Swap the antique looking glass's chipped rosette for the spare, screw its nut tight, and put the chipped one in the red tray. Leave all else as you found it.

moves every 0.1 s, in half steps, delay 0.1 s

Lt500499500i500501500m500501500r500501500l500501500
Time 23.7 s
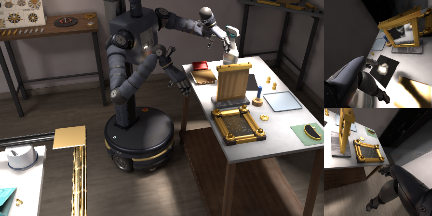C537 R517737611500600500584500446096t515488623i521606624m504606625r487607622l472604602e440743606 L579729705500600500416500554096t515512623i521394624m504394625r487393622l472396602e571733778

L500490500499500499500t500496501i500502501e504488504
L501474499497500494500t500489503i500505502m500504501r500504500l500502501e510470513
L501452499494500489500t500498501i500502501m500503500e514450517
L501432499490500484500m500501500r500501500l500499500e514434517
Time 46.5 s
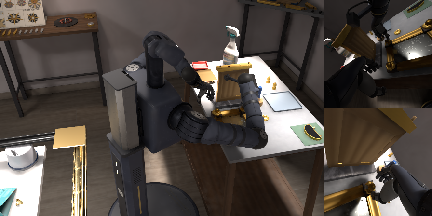C537 R606763617500600500555500584039t515520624i521574625m504574625r488575622l472577610e597742520 L552756610500600500417500444058t515490624i521416626m504417625r488416622l472414609e495702668

hold
hold
hold
R500510497t500503500i500497500m500497500r500496500l500498500
R500522497500498500500i499500500m500499500r500495500l500495500
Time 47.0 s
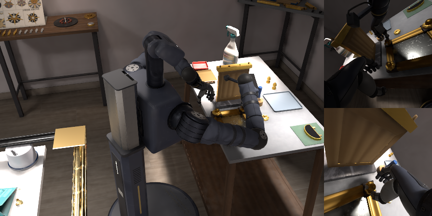C537 R607763617500600500555500584039t515520624i521574625m504574625r488575622l472577610e597742520 L552756610500600500417500444058t515490624i521416626m504417625r488416622l472414609e495703668

R501524499t501510499i499496500m500498500r500495500l500495500
R500520500t500504500m500496500r500495500
R500516500t500503500r500495500l500496500 L500500500
R500512500t499505501i500493501m500492501r500495500l500492500
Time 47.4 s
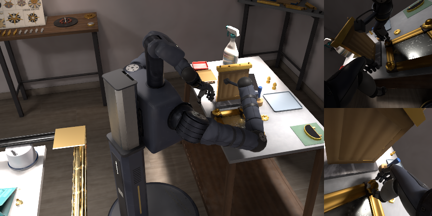C537 R607768616500600500554500584028t515527624i521570625m504570625r488568622l472572610e596744519 L552756610500600500417500444058t515490624i521416626m504417625r488416622l472414609e495703668

R500506500499504499500t500508500i501490500m500489500r500495500l500490500
R500502500500506500500t500500501i501489500m500495500r500495500l500494499
R500500500500502500500t500497500i500497500m500495500r500495500l500496499
R500500500500494500500t501510497i499496499m500499499r500495500l500497500
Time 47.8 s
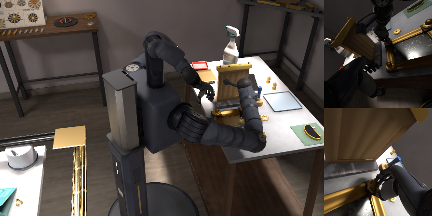C537 R607769616500600500556500583020t515528625i522563626m504562626r488562622l472562609e595745519 L552756610500600500417500444058t515490624i521416626m504417625r488416622l472414609e495703668

R499500499500476500500t502520494i499493497m500497498
R499500499500454500500i500491496m500497497
R500500500500428500500m500496498
R499500501500410500500t500516495i500488497m500495499r500499500
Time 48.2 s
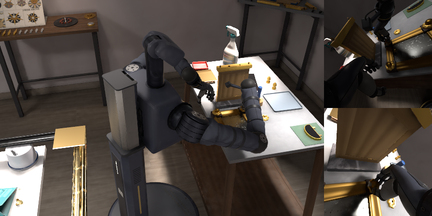C537 R607769616500600500533500594016t517531624i521564625m504561624r488558622l472560609e596744517 L552756610500600500417500444058t515490624i521416626m504417625r488416622l472414609e495703668

R499498501500402500500t499516495i499488497
R499498501500400500500t499519494i499487496m500495498
R500500500500398500500t500521492i499486495m501494497
R500500500500398500500
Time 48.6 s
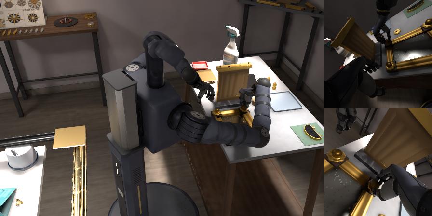C537 R607769616500600500461501592016t516531624i521564625m504560625r488557622l472560609e598739520 L552756610500600500417500444058t515490624i521416626m504417625r488416622l472414609e495703668

R500500500500402500500 L500500500
R499498499500408500500t500521493
R497498497500442500500
R500498497500480500500
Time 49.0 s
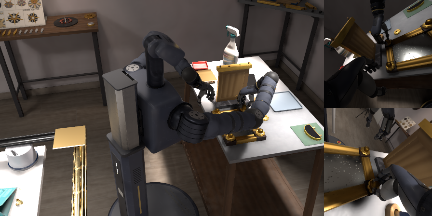C537 R607769617500600500411500545016t515531624i521563625m504560625r488557622l472560609e594729539 L552756610500600500417500444058t515490624i521416626m504417625r488416622l472414609e495703668

R500498497
R499498499499500499500
hold
hold
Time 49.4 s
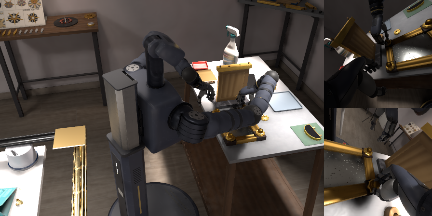C537 R607769617500600500409500541016t514531624i521563625m504561625r488557622l472560609e593727542 L552756610500600500417500444058t515490624i521416626m504417625r488416622l472414609e495703668

R499498499500498500500t502517494i499490497m500495498
R500498500501494499500t501507498i500496499m500498499
R500498500501498499500t500499500i500501500m500501500r500501500l500501500
R500498497499504499500t500498500i500502500m500502500r500502500l500502500
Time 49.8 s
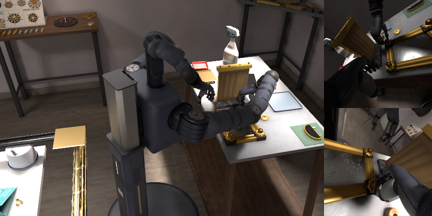C537 R607769617500600500408500539017t514530624i521564625m504561625r488557622l472560609e593726543 L552756610500600500417500444058t515490624i521416626m504417625r488416622l472414609e495703668

R500498497499508499500t499497500i500503500m500503500r500504500l500504500
R501498499500514500500t500497500i500504500m500504500r500504500l500504500
R501498499500546500500i500502500r500503500l500503500
R500500500500580500500t500498500i500499500r500503500l500503500e528548412
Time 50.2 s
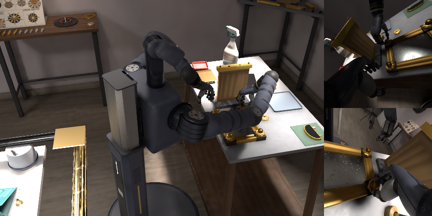C537 R607769617500600500413500548025t514527624i521567625m504565625r488561622l472564609e593727541 L552756610500600500417500444058t515490624i521416626m504417625r488416622l472414609e495703668

R501502499501596499500t501499500i500499500m500501500r500507500l500506500
R500500497501600499500t501500500m500501500r500506500
R497500500501600501500e504542434
R499500501501600501500e493542459
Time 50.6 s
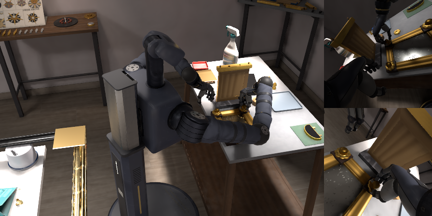C537 R607769616501600499467501594026t514526624i521567625m504567625r488568622l472569609e598737522 L552756610500600500417500444058t515490624i521416626m504417625r488416622l472414609e495703668

R500500500500602500500
R500500500501602499500
R499500501501602499500t501504500i500498500r500498500l500498500
R499500501500604500500t501509498i500496499m500498499
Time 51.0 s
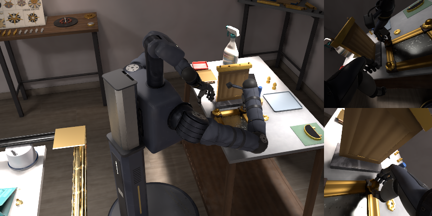C537 R607769616500600500542500591026t515526624i521567625m504567625r488568622l472570609e597744517 L552756610500600500417500444058t515490624i521416626m504417625r488416622l472414609e495703668

R500500500500586500500t500504500i500497500m500497500r500497500l501496500
R500502500499548499500t500499500i499500500m500496500r500495500l501494500
Ri500501500m500496500r500495500
Rm500496500
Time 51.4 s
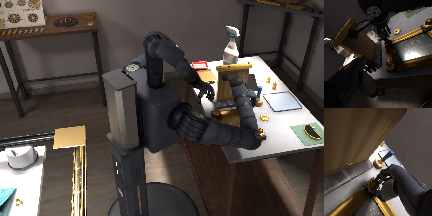C537 R607769616500600501581499559022t514528624i521565625m504564625r488563622l473564610e593747524 L552756610500600500417500444058t515490624i521416626m504417625r488416622l472414609e495703668

R500502500499472501500t501506499i500497499m500501500r500497500l500498500
R499502501499428501500t501512498i500493499m500500499r500499500l499500500
R500500500500402500500t501515496i500492498m500499499r500499500l500499500
R501498499500396500500m500497499
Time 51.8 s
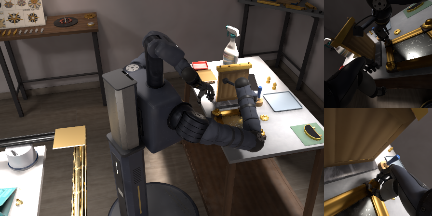C537 R606769616500600499555501583018t516530624i521564625m504563625r488560622l472562609e594746521 L552756610500600500417500444058t515490624i521416626m504417625r488416622l472414609e495703668

R501500499500396500500t500513496i499493498m500496499r500498500l500498500e524464482
R503498500501400501500e527444496
R503498500501404501500
R503498500501404501500
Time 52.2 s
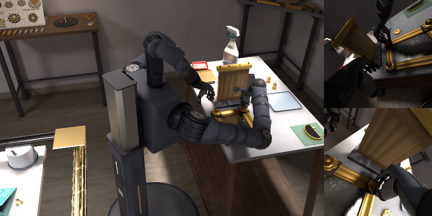C537 R606769616500600499482501598017t516531624i521564625m504563625r488558622l472560609e599738517 L552756610500600500417500444058t515490624i521416626m504417625r488416622l472414609e495703668

R501498501501402501500
R501498501501402501500
R501498501500404500500t498511497
R500498500500428500500t499505498i500496499m500498499
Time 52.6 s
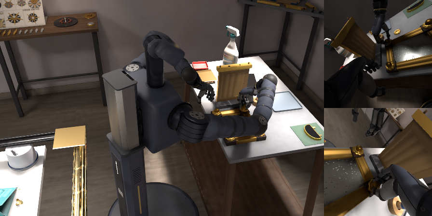C537 R607769616500600500416500554017t517532624i521564625m504563625r488558622l472560609e596729536 L552756610500600500417500444058t515490624i521416626m504417625r488416622l472414609e495703668

R499498501500466500500t500499500i500500499m500501500
R500496500500492500500t500498500i500502500m500502500r500502500l500502500
R500496500500504500500t500498500i500503500m500503500r500503500l500503500
R500498500500530500500r500503500l500503500e518514462
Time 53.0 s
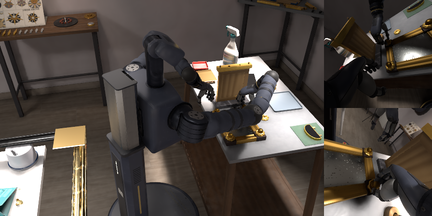C537 R607769616500600500409500542021t517529624i521566625m504565625r488559622l472561609e594726541 L552756610500600500417500444058t515490624i521416626m504417625r488416622l472414609e495703668

R500500500499568499500
R500500497499590501500
R500500497501598501500i500499500m500501500r500501500l500501500
R499500499501600501500t499499500r500504500l500503500
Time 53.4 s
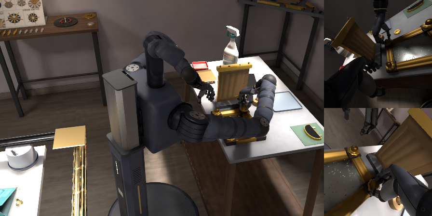C537 R607769616500600499442501582023t517528624i521567625m504566625r488562622l472564610e599732528 L552756610500600500417500444058t515490624i521416626m504417625r488416622l472414609e495703668

R496500501501598501500i500499500l500503500e497542446
R496500501500598500500e475566480
R500500500500602500500r500502500l500503500e469562503
R501500499500606500500t499500500l500502500
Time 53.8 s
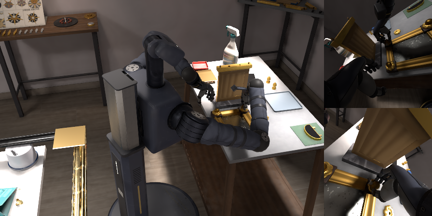C537 R606769616500600500514500599024t516528624i521566625m504567625r488565622l472567610e598742517 L552756610500600500417500444058t515490624i521416626m504417625r488416622l472414609e495703668

R501500499500608500500t499505499i500498499m500499500
R500500500499598499500t499503500i500497500m500497500r500495500l500495500
R499500501499562499500t500503500i500501500m500496500
R499502501499526499500t501498501m500496501r500495500
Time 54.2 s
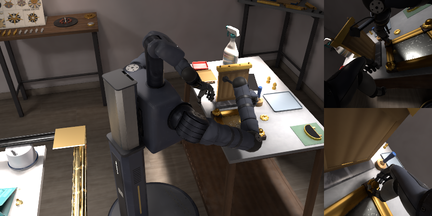C537 R607769616500600501579499561022t514528624i521566625m504564625r488563622l472564610e592748524 L552756610500600500417500444058t515490624i521416626m504417625r488416622l472414609e495703668

R500502500497506500500m500496500
R500502500497488500500t501505499i500497500m500501500l500499500
R500502500499446501500t501512497i500493499m501500499
R500502500499410501500t501516496i500491499m501499499r500499500l500498500
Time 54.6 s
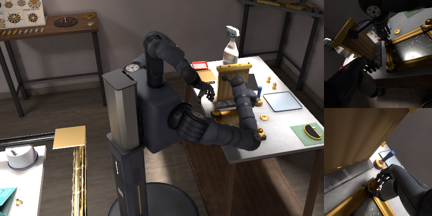C537 R606769616500600500575500567020t515529624i521565625m504562625r488561622l472563610e592748525 L552756610500600500417500444058t515490624i521416626m504417625r488416622l472414609e495703668

R501500499500396500500i500493498
R501498499501396501500i499492498m500497499r500498500
R503498500501398501500
R501498501501400501500e513464518
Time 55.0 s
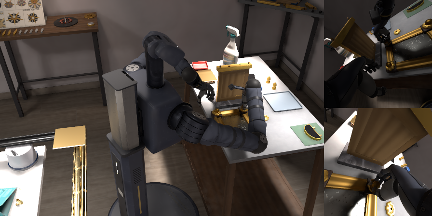C537 R606769616500600499508501600017t516532624i521565625m504563625r488559622l472561609e596745517 L552756610500600500417500444058t515490624i521416626m504417625r488416622l472414609e495703668

R501498501501398501500
R501498501501396501500
R500498500501398501500
R500498500500400500500
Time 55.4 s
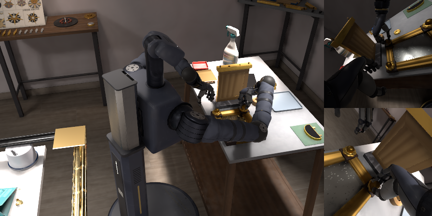C537 R607769616500600500436500577017t517532624i521565626m504562625r488558622l472561609e597737526 L552756610500600500417500444058t515490624i521416626m504417625r488416622l472414609e495703668

R499498501500422500500
R497498500500462500500t498511496i500491497
hold
hold
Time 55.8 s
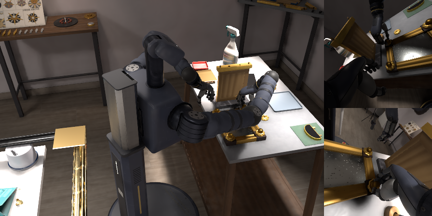C537 R607769616500600500409500542017t516531624i521564625m504562625r488558622l472561609e593727541 L552756610500600500417500444058t515490624i521416626m504417625r488416622l472414609e495703668

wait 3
R499496501
hold
hold
R500496500500498500500t500506498i500496499m500499499
Rt500501500i500500501m500500501
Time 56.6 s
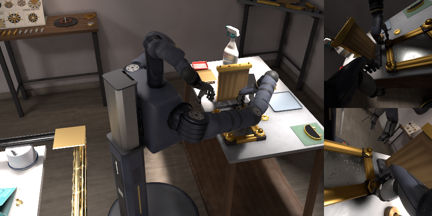C537 R607769616500600500409500542017t515531624i521564625m504562625r488558622l472561609e593727542 L552756610500600500417500444058t515490624i521416626m504417625r488416622l472414609e495703668

R499496501500502500500t500499500i500501500m500502500r500502500l500502500
R500494500500512500500t500498500i500502500m500503500r500503500l500503500e510500484
R500498500500544500500i500502499l500503500
R499500499500578500500
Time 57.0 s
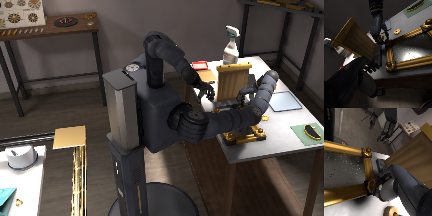C537 R607768617500600500411500545022t515528624i522566625m504564625r488560622l472563610e594727541 L552756610500600500417500444058t515490624i521416626m504417625r488416622l472414609e495703668

R500502497500596500500i500499500
R500500497500600500500
R499500499501600501500t500499500i500499500m500501500r500504500l500504500e503544435
R499502499501602501500e484558462
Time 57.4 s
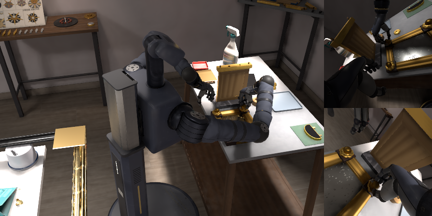C537 R607768616501600499457501591023t515528624i522566625m504566625r488561622l472564610e598737523 L552756610500600500417500444058t515490624i521416626m504417625r488416622l472414609e495703668

R500500500500604500500e477552486
R500500500500606500500i499500500r500502500l501501500
R499500501500606500500t500503500i499499500r500497500l501496500
R499500501499606499500t501508499i499497500m500498500 L500500500
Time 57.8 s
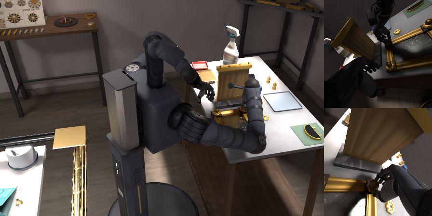C537 R607768616500600500534500594024t515527624i522566625m504567625r488565622l472568610e595747518 L552756610500600500417500444058t515490624i521416626m504417625r488416622l472414609e495703668

R500500500499582499500t501511498i500495499
R499502501499542499500t501513496i500494498m500497499
hold
R500502500499500501500t504513496i499493498m500497499r500498500l500498500
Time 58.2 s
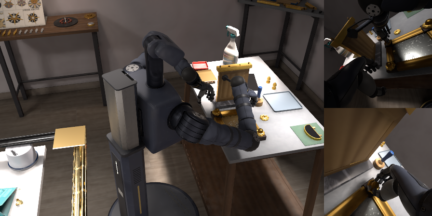C537 R607768616500600501580499560020t513530624i521565625m504564625r488562622l473564610e591749525 L552756610500600500417500444058t515490624i521416626m504417625r488416622l472414609e495703668

R501502501499468501500
R501502501497424500500t504512497
R501502501497400500500 L500500500
R501502501499394501500
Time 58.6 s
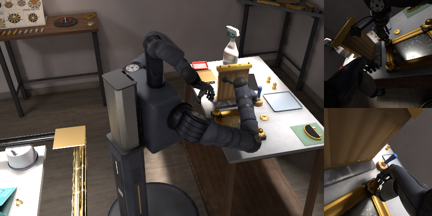C537 R606768616500600500562500579018t515531623i520565625m504562624r488560622l473562610e593749521 L552756610500600500417500444058t515490624i521416626m504417625r488416622l472414609e495703668

R499502501501394501500t501512497
R499502501501396501500
R499502501500396500500
R499500501500394500500
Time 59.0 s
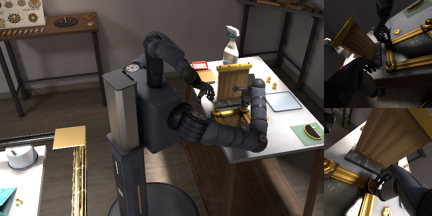C537 R607769616501600499487501599018t516531624i520565625m504563624r488560622l473562610e597743519 L552756610500600500417500444058t515490624i521416626m504417625r488416622l472414609e495703668

R499500501500394503500
R499500501500396503500
R499500501500410500500t500507498i500495499
R497500500500450500500t500502500i500499500m500499500
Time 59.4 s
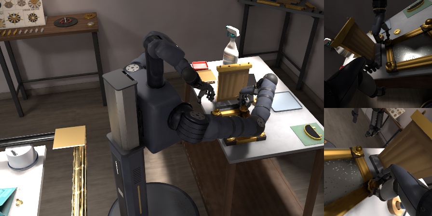C537 R607769616500600500420500560018t516531624i520565625m504563624r488560622l473562610e595732536 L552756610500600500417500444058t515490624i521416626m504417625r488416622l472414609e495703668

R497500500500484500500t500499500i500501500m500501500r500501500l500501500
R499500499499500499500t500499500i500503500m500503500r500502500l500502500
R499498499499518499500
R501500499499554499500i500501500
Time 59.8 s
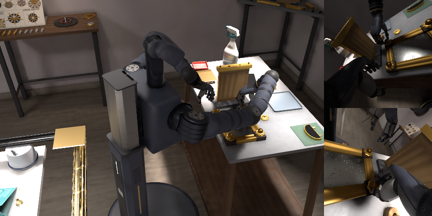C537 R606768617500600500410500543023t515528624i520567625m504564624r488561622l473563610e593729541 L552756610500600500417500444058t515490624i521416626m504417625r488416622l472414609e495703668

R501502499499584499500t500502499i500499500
R500500497500600500500i500498500
R500498497503604500500
R500498500503604500500 L500500500
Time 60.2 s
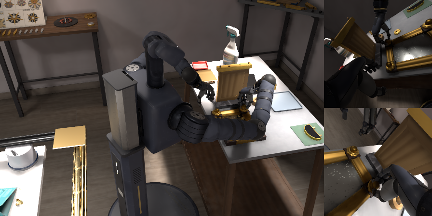C537 R607769616500600499445501583022t515529624i520567625m504565624r488562622l473564610e596738527 L552756610500600500417500444058t515490624i521416626m504417625r488416622l472414609e495703668

R500500500500602500500
R500500500500602500500
R500500500500602500500t500499501i501500500m500501501r500504500l500504500
R500500500500604500500t500502500i500498500r500499500l500500499
